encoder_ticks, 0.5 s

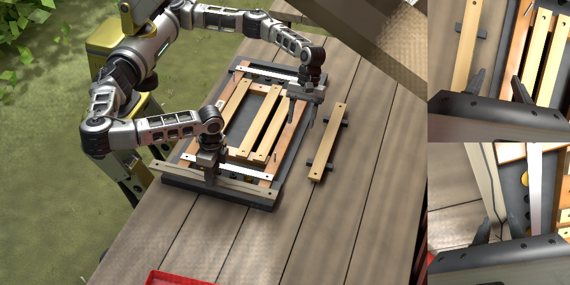R joints 119 69 -115 108 -80 89 37, 404 -338 920, 1 0 -100, 0 100 0, 35. L joints 91 6 -81 47 101 -83 -49, 575 -17 923, 0 -37 -93, -100 0 0, 56. Torso joints 322. Base. Camera 859 -1477 2130, -27 70 -66, 93 36 -1
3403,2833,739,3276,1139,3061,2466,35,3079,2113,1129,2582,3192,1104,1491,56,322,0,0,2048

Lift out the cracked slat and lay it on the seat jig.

3405,2836,740,3280,1139,3063,2468,25,3080,2118,1129,2592,3192,1105,1497,57,322,87,0,2048
